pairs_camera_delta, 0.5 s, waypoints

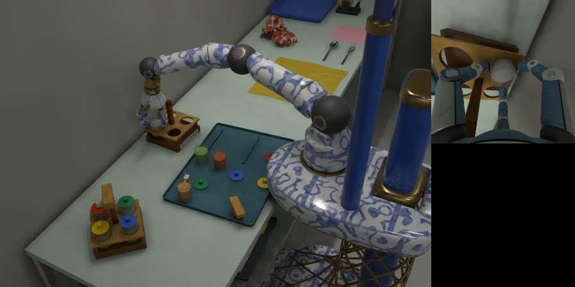R -227 -86 1734, -1 69 73, -69 -53 49, 59, tips 0 -38 146, 32 19 146, -33 19 146. Base. Camera 1927, -7 -77 -63

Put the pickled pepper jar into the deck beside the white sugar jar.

position x=-10 y=-17 z=-22 rotation rx=+0.2 ry=+0.2 rz=-0.4 grip=+4 thumb thumb_x=+0 thumb_y=-2 thumb_z=+0 index index_x=+2 index_y=+1 index_z=+0 middle middle_x=-2 middle_y=+1 middle_z=+0 | base forward=+0 left=+0 turn_left=+0.0
